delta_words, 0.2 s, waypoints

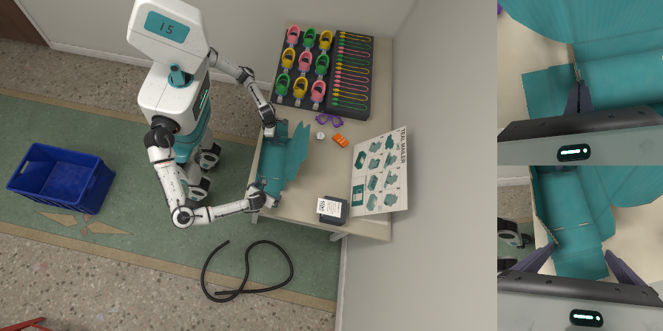R 129 1353 477, 30 82 50, 86 1 -52, 128. L 184 1352 772, 29 96 -5, -19 0 -98, 2. Base. Camera 2159, 2 91 42, 100 -2 0

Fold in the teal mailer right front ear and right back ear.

R right 20 away 10 tipnear 1 ccw 2 close 1 L left 1 near 1 cw 1 close 2 B500500500
